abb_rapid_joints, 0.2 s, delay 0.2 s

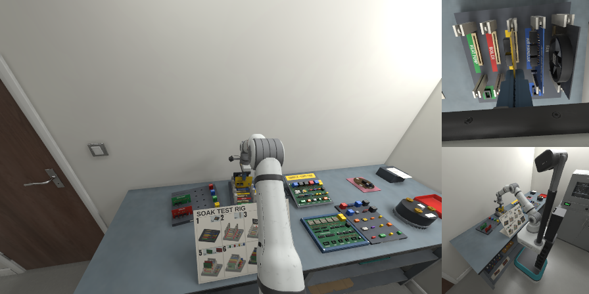R joints 10 47 75 0 58 -95, 702 -116 161, 0 0 -100, 100 -9 0, 0. Torso joints 583. Base. Camera 13 137 791, 86 -13 -49, -15 -99 0
MoveAbsJ [10.3,47.2,74.8,0.1,58.2,-95.0], vmax, fine, tool0;
g_MoveTo 0.4;
Set_torso [583.4];
Set_base [0.0,0.0,0.0];

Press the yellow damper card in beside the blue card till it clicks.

MoveAbsJ [10.3,49.8,75.9,0.1,54.4,-95.0], vmax, fine, tool0;
